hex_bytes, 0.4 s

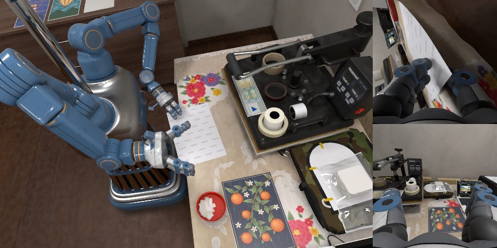R -102 673 347, 100 7 7, 7 -1 -100, 115, tips 0 -72 116, 15 70 117, -15 70 117. L -209 1040 719, 55 52 -65, -33 85 40, 9, tips 0 15 116, 15 -14 120, -15 -19 117. Camera 1053, -12 84 53, 99 15 0

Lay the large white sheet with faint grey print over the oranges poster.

8008008008008008000008008008008008008008008008007D869A7738378177BFFFF8007B08038008307F2800847817
